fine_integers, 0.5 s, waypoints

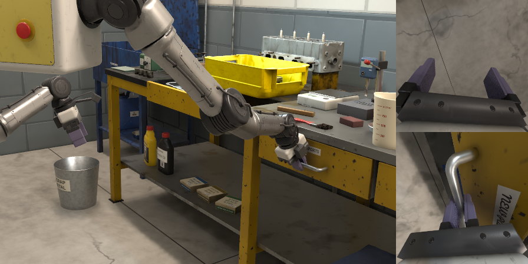R 587 -589 685, 45 -34 -83, 67 -49 56, 12. L 360 87 764, 16 -36 -92, -88 -47 3, 94. Base. Camera -987 -732 1213, 92 29 -27, 31 -95 2
58654,-58931,68504,23083,11626,3526,1185,35999,8674,76402,24671,-14650,4726,9400,0,0,0

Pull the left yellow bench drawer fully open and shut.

53124,-54804,68034,23314,11705,3445,13,35722,8825,76357,24677,-14649,4696,9400,8,0,-4
